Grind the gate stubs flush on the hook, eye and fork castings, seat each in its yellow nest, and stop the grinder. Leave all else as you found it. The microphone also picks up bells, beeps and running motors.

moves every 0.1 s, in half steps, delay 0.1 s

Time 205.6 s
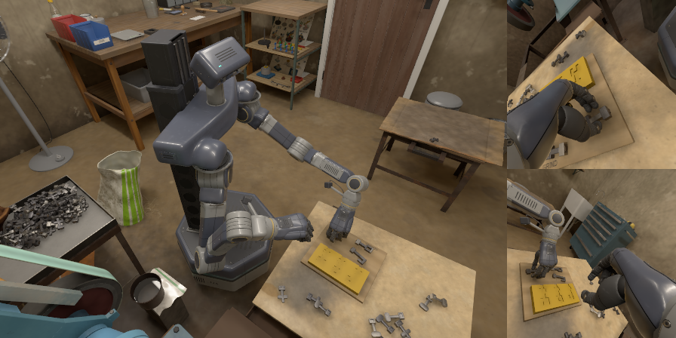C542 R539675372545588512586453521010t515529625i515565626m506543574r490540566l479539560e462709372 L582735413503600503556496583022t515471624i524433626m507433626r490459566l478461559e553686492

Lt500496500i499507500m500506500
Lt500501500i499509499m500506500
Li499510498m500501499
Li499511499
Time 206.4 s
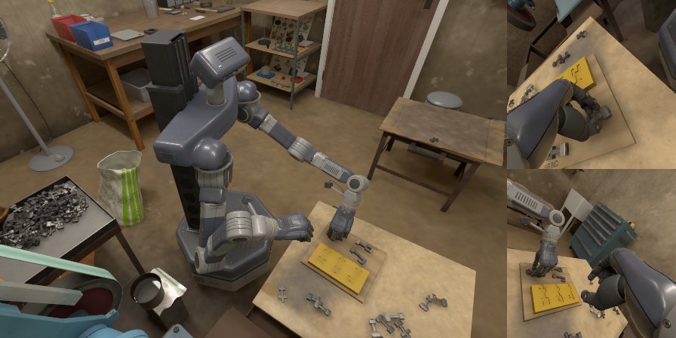C542 R539675372545588512586453522010t515529625i515565626m506543574r490540566l479539560e462709372 L582734413503600503556496583017t515470625i525439628m507439625r490459566l478461559e553686491

Lt502476491i496518493m499511495
Lt503476490i496520492m499511495r500500497l501500497
Lt504478491i496522491r500500497
Li496520493l501500498
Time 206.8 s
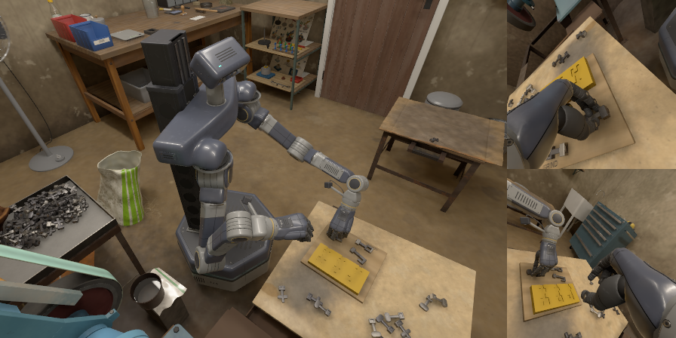C542 R539675372545588512586453522010t515529625i515565626m506543574r490540566l479539560e462709372 L582735413503600503556496583007t514464623i524440627m506443624r490460563l479460556e553686492

Lr500500497l500500498
Lt506478491l500500498
Lr500499497l500500498
Lt506478491i497517493m499509496r500499497l500499498
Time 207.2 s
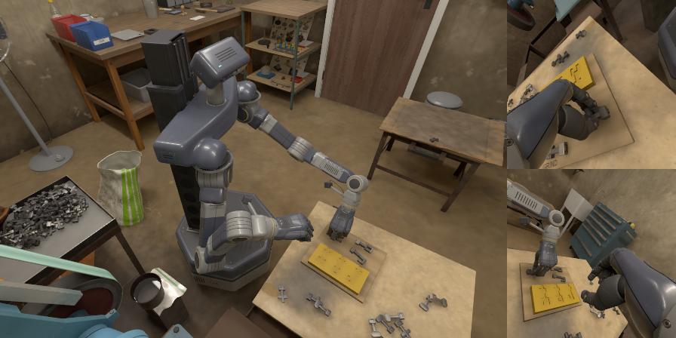C542 R539675372545588512586453522010t515529625i515565626m506543574r490540566l479539560e462709372 L582735413503600503556495583005t513464623i523443626m506444624r490460560l479460554e553686492

Lt506477491i498514494l500499498
hold
Lr500499498l500499499
hold
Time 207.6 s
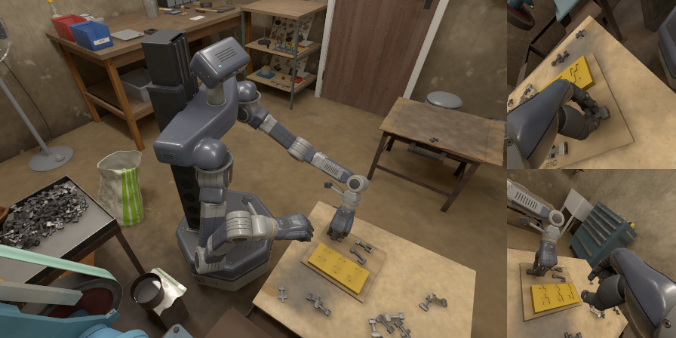C542 R539675372545588512586453522010t515529625i515565626m506543574r490540566l479539560e462709372 L583735413503600503556495583005t514464623i524445626m506444623r490459557l478459552e553686492

hold
hold
hold
hold
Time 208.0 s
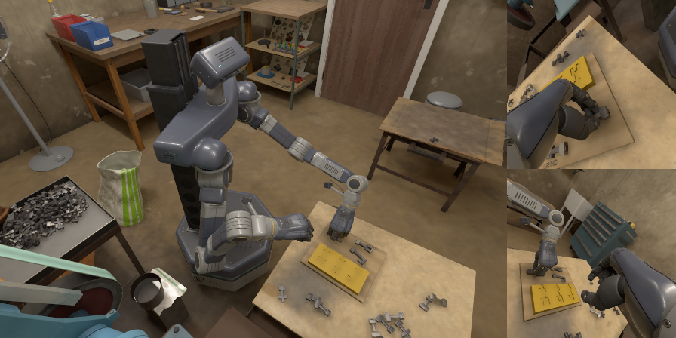C542 R539675372545588512586453522010t515529625i515565626m506543574r490540566l479539560e462709372 L583735413503600503556495583005t514464623i524445626m506444623r490458556l478459551e553686492

hold
hold
hold
hold
